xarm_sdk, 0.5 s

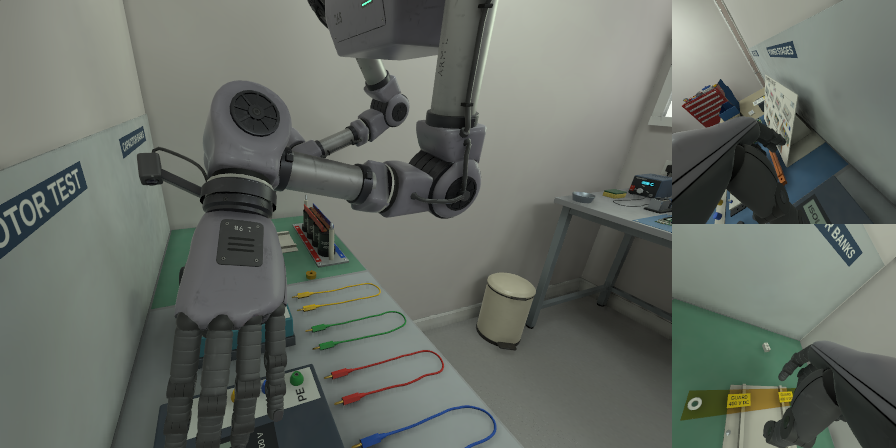R 209 -380 164, -4 -3 -100, 84 -55 -2, 34, tips 15 14 125, 24 83 126, 5 43 75, -11 40 66, -27 38 59. L 356 349 275, 20 -1 -98, -9 -100 -1, 96, tips 15 12 123, 26 -105 124, 5 -106 125, -16 -106 122, -40 -102 103. Base. Camera 323 573 499, -33 -86 -39, -94 35 2
right.set_servo_cartesian([209.1, -379.7, 164.3, -179.1, 2.6, 56.9])
right.set_gripper_position(302)
right.move_thumb(15.1, 14.0, 124.6)
right.move_index(23.7, 82.7, 125.7)
right.move_middle(5.0, 43.3, 74.7)
right.move_ring(-11.3, 40.3, 65.7)
right.move_little(-27.1, 37.6, 59.2)
left.set_servo_cartesian([356.2, 348.7, 275.2, -179.3, -11.5, -5.3])
left.set_gripper_position(850)
left.move_thumb(15.0, 12.0, 123.1)
left.move_index(25.9, -105.4, 124.4)
left.move_middle(5.0, -106.2, 125.3)
left.move_ring(-16.1, -106.3, 121.7)
left.move_little(-39.7, -102.0, 103.2)
base.move(0.0, 0.0, 0.0)

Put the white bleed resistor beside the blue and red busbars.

right.set_servo_cartesian([282.3, -413.4, 151.7, -178.1, -8.1, 38.0])
right.set_gripper_position(138)
right.move_thumb(15.1, 23.3, 123.6)
right.move_index(22.3, 67.4, 124.7)
right.move_middle(5.0, 43.3, 73.6)
right.move_ring(-11.5, 40.2, 65.2)
right.move_little(-27.2, 37.6, 59.0)
left.set_servo_cartesian([356.3, 348.6, 275.2, -179.3, -11.5, -5.3])
base.move(-0.3, -0.2, 0.0)
